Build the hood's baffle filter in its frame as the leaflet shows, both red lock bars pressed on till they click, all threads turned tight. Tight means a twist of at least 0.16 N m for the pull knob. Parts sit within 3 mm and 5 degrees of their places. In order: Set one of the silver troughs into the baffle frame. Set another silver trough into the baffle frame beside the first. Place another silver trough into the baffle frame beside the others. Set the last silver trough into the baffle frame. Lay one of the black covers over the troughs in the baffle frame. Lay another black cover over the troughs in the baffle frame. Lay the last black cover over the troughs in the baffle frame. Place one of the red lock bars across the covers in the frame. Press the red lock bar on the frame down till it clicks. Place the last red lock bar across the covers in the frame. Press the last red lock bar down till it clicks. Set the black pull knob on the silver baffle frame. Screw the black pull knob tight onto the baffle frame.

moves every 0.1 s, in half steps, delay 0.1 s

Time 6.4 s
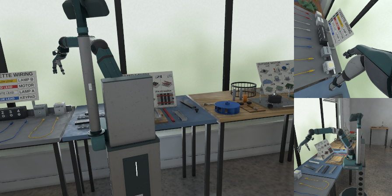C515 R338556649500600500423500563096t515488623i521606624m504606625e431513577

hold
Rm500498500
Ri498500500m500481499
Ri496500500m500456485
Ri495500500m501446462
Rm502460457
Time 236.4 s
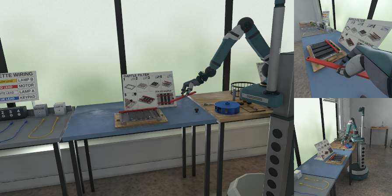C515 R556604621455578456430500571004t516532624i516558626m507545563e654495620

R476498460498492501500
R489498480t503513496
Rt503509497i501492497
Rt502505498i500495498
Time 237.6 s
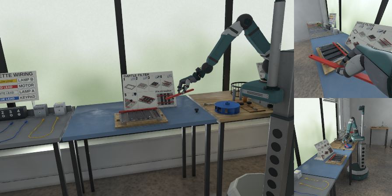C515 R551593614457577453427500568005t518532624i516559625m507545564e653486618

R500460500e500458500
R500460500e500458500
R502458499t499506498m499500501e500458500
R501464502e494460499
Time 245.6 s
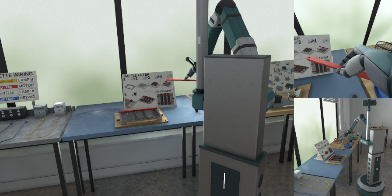C515 R565581648442577526541500591005t516532624i516558625m506545565e601474554

hold
Ri501494498m500500501
hold
hold
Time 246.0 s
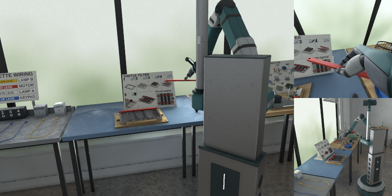C515 R565581648442577526541500591005t516532624i516559626m506545564e601474554

hold
R481510489500496500500 B500500500
R457520478500490500500
R432532467500486500500
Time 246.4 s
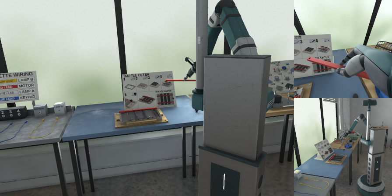C515 R563581647442577526540500592005t516532624i516559626m506545565e600474554

R416538460501482502500
R408542453501480502500
R406542453503478500500t501506498i501494498
R403542452502478499500t501507498i501492498m500500499
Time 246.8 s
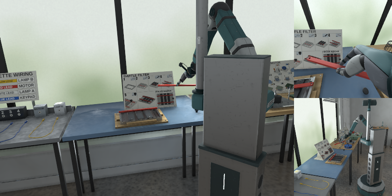C515 R546590638439577518528499596005t516532624i516559626m506545565e591479557

R403544452500478500500t501509497i501491497
R403544450501480502500t502510497i502490497
R403544450501480502500t502511497i502488496m500500499
R404542451501480502500t501512496i502487495
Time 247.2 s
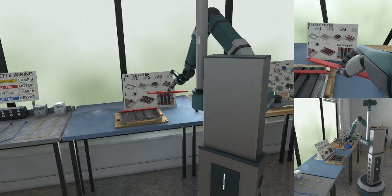C515 R529598630437577511515498599004t516532624i516559626m506545564e583483559

R403542452500480500500
R403542450500480500500
R403544450501480502500t501513496i502489496
R404544451501480502500
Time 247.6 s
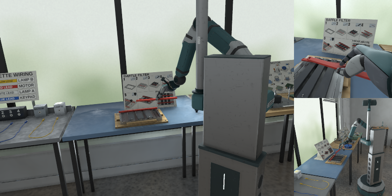C515 R507608619436577501499498600004t516532624i516558625m506545563e568494559

R406544453501482502500
R410542455501484502500
R421542459501486502500
R446542471501490502500
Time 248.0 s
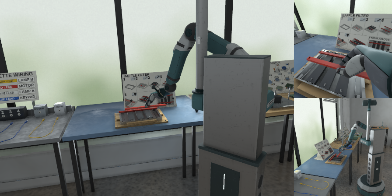C515 R490616611436577494487497599004t516532624i516558625m506545563e560501558

R472538484
R491522495500498500500
R499506498t501509498i501492498
Rt500505499i500496499
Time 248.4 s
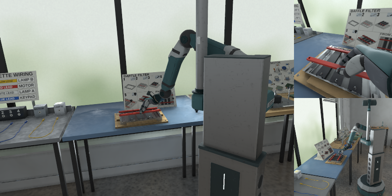C515 R482624607436577491482497598004t516532624i516558625m506545563e555508557

Rm500500501
Ri501494498
R500500500
hold
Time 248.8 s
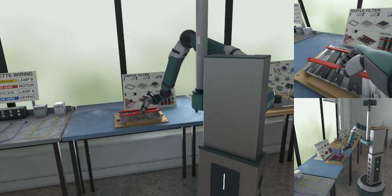C515 R482624607436577491482497598005t516532624i516559626m506545564e555508557

R498498501
R498498501
hold
hold
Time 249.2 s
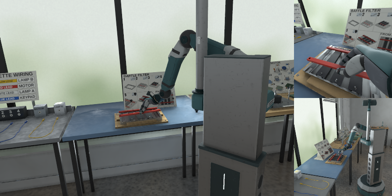C515 R482624607436577491482497598005t516532624i516559625m506545564e555509557

R502502499498502501500
R502506499497502503500
R503510497498504504500
R504510499498504504500
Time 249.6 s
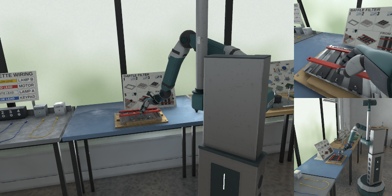C515 R482625607435576491484498599005t516532624i516559625m506545564e554509558

R504510499
R500510500498502501500
R500510500
R500510500
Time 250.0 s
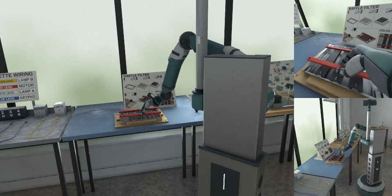C515 R482627607434575491485499599005t516532624i516559625m506545564e554511558

R500508500
R500510500
R502508499
hold
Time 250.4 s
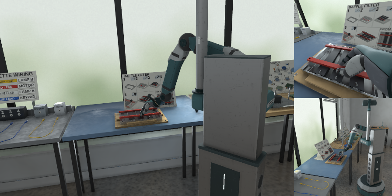C515 R482629607434574491485499599005t516532624i516558625m506545564e553513559

Rt501507498m500500501
Rt501508498i501493498
Rt501509497i501491497m500500499
Rt500504499i500496499m500500499
R500500497t500499500i501500500
R500498497t500497500i500502500m500500501
Rt500496500i500504500
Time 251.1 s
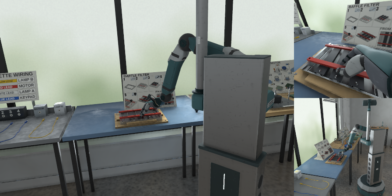C515 R483629607434574491485499599006t517531624i516560626m506545564e553513559

R500494500t500496500
R500484500t500499500
R500478500i499503500m500499503
R500478500t499501500m500498504
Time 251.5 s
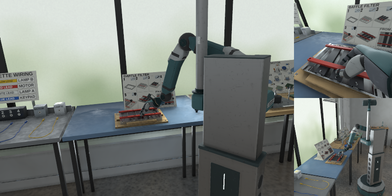C515 R483627606434575491485499599011t516528624i516563626m506545565e554512558

R500486500t499500500m500500503
R500494500m500500502
Rm500500502
Rm500500502
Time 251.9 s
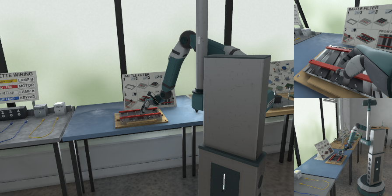C515 R483624607434575491485499599011t516528624i515566626m506543570e554509558

Rm500500502
R499498498500498497500t499504500i500494500m500500504
R499498498502494490500
R497496500503490485500t500504500i501493499
R496496501505486478500t500504500i501495499
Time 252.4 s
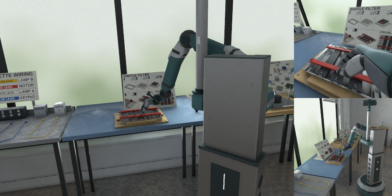C515 R482624606439578489481499598005t515532624i516560626m506543574e555508557

R496496501506482475500i500497500
R496498501506478472500t500504500
R494496499509478472500t500502500i500498500
R494496499508476475500t500506498i501493498m500500499
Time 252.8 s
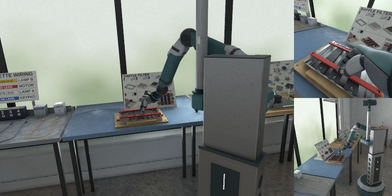C515 R482624606456589486467499595000t515536624i516557626m506543574e555506556

R494496499508476475500t500501499i500498499m500500501
R494498499510474477500t500500501i500502501
R494498499511474478500
R496498498512472480500
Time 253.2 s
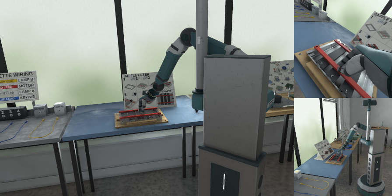C515 R482624606472595486453499588000t515537624i516556625m506543574e555506556

R496498498512472480500
R495498497512474483500
R495500497512476486500
R496500498510480490500
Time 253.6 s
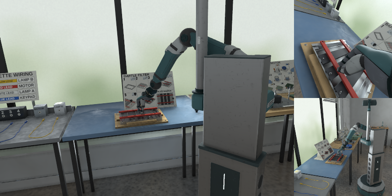C515 R481624606489599491435500576000t515537625i516557626m506543575e554506555

R497500500507488492500
R500504500
R502506499
R502508499500500500500
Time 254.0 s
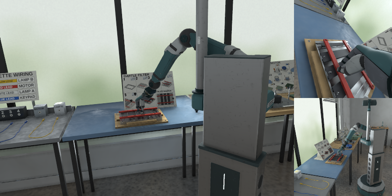C515 R481625606492599493431500573000t515537625i516557626m506543575e554507555

R500508500
R500504500
hold
hold
hold
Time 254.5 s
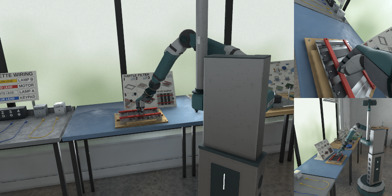C515 R481626606492599493431500572000t515537625i516556626m506543575e553508555

R499506498
R499512498
R500516497
R500522497i499501499
R499528498t500500499
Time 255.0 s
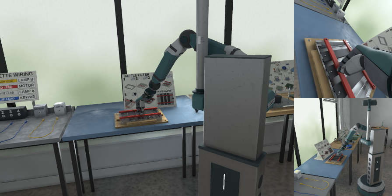C515 R481626606492599493431499573000t515537625i516556626m506543575e553508555

R499532498
R499532498t501500500
R500534497i500501500
Rt502506499i501496499m500500498
Rt502510497i501491497m500500497
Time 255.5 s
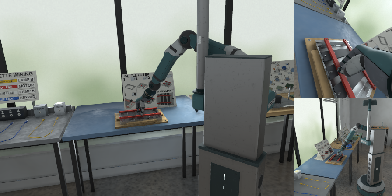C515 R481626606492599493431500572000t514537624i516557625m506543575e553509556

Rt502512496i502489496m500500497
Rm500500497
R495504504i501496498
R494500502t501503499i499502500m500500499
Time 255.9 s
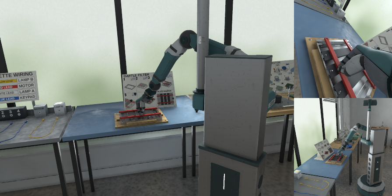C515 R481627606493599493431500572000t515539623i517550623m507543571e553509556

R496492501t500490501i498513502m500500502
R506472495t500482502i498520502m500499503
R517456502t500482502m500500502
R548464515502506499500m500500502
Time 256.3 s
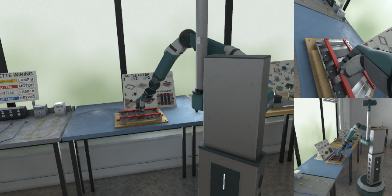C515 R481623606492599493431500572011t515528624i515566625m507543573e555505555

R581482527502510499500
R602494531502512499500i500501500
R609498533503512497500
R608500536502514496500
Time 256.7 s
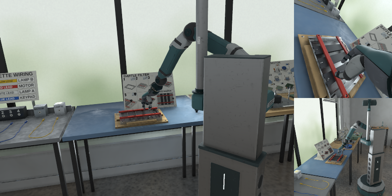C515 R498619611493600495436499577022t515521625i515572625m507543574e563497557

R610502538502516496500
R611502536502516496500
R611500536502516496500
R611500536502516496500
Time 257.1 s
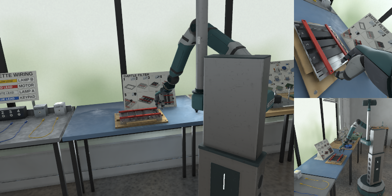C515 R520620618494600497445499583022t515521625i515572625m507543574e573493561

R611500536502518496500
R611500536500518497500
R613500538502518496500
R613500538502518496500
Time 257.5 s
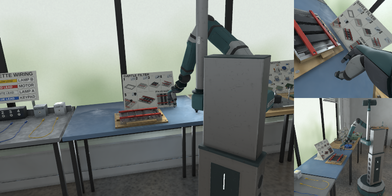C515 R542620625496600498456500590022t515521625i515572625m507543574e583490565

R613500538502520496500
R613500535500520497500
R611500536500520497500
R607502534501518494500
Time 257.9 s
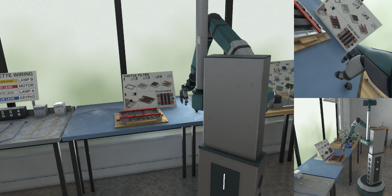C515 R564620632498600499469500595022t515521625i515572625m507543574e593489569

R596506530502516496500
R569514522500512497500
R541518513
R519514505
